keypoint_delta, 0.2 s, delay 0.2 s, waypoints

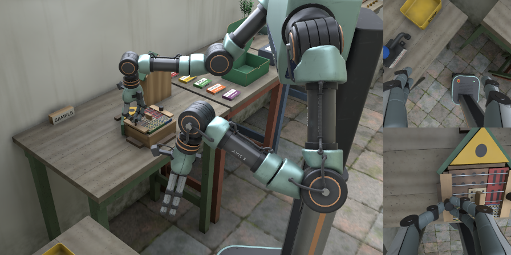R -199 839 1296, 2 100 3, 63 -4 77, 7, tips 0 -12 144, 12 13 146, -12 11 146. L -33 722 771, -25 97 2, 6 0 100, 126, tips 0 75 145, 12 -74 147, -12 -74 147. Base. Camera 1801, 2 56 83, 100 -3 0

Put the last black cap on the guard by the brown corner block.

R502506500502500506493500495t500516492i500485493m500486494 L500500500 B500499500
